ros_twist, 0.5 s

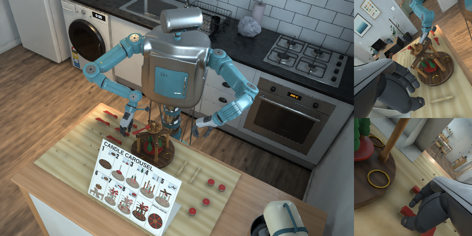R 425 -171 938, 0 0 -100, 96 -30 1, 14, tips 15 27 124, 15 67 125, 7 43 74. L 535 253 1181, 0 0 -100, -9 100 0, 21, tips 16 -29 125, 24 -64 125, 7 -65 126. Base. Camera 1540 286 2264, -70 -11 -70, -23 97 8

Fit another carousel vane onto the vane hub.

right_twist: {linear: {x: 0.000, y: 0.001, z: -0.002}, angular: {x: 0.00, y: 0.00, z: 0.00}}
right_gripper: {position: 0.005}
right_thumb: {thumb_x: 0.000, thumb_y: 0.011, thumb_z: 0.000}
right_index: {index_x: 0.000, index_y: -0.009, index_z: 0.000}
right_middle: {middle_x: 0.000, middle_y: 0.000, middle_z: 0.000}
left_twist: {linear: {x: 0.000, y: 0.000, z: 0.000}, angular: {x: 0.00, y: 0.00, z: 0.00}}
left_gripper: {position: 0.020}
left_thumb: {thumb_x: 0.000, thumb_y: 0.000, thumb_z: 0.000}
left_index: {index_x: 0.000, index_y: 0.000, index_z: 0.000}
left_middle: {middle_x: 0.000, middle_y: 0.000, middle_z: 0.000}
cmd_vel: {linear: {x: 0.000, y: 0.000}, angular: {z: 0.000}}
